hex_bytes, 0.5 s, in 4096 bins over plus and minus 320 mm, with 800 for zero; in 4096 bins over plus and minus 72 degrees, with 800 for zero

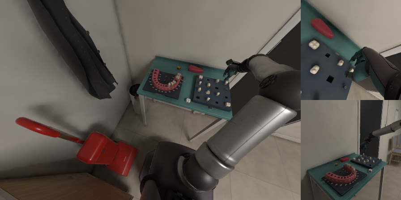R 545 517 544, 0 100 -1, 27 1 96, 17, tips 15 25 124, 16 69 126, 6 43 74, -10 40 66, -21 39 59. Base. Camera 1416, 0 83 56, 100 0 0

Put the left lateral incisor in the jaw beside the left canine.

75A83B937803809835D46800800800800800800800800800800800800800800800800800800
